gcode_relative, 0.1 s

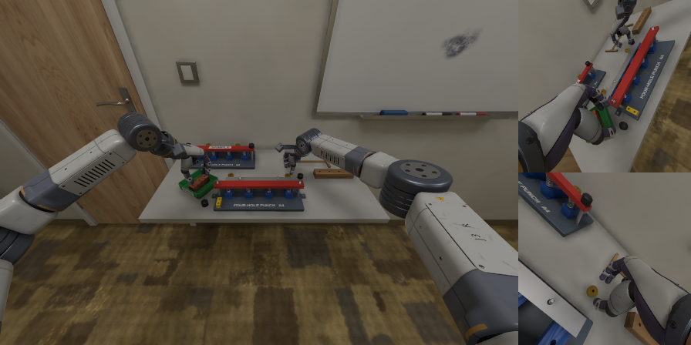R 788 -137 40, 1 0 -100, 98 19 1, 38, tips 15 20 124, 24 73 125, 7 74 125, -10 40 66, -21 39 60. L 591 202 156, 0 0 -100, -84 54 0, 41, tips 15 -19 124, 24 -75 125, 7 -75 126, -10 -40 66, -21 -39 60. Base. Head 0 38. Camera 136 0 528, 79 0 -62, 0 -100 0

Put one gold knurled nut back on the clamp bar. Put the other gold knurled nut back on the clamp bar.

T1 G91 G1 X-0.2 Y1.3 Z-2.9 A0.0 B0.0 C-1.0 S38.6
T2 G91 G1 X8.0 Y-3.0 Z0.0 A0.0 B0.0 C1.0 S39.4
T2 M100 (thumb) -0.1 -1.2 0.0
T2 M100 (middle) 0.0 2.0 0.0
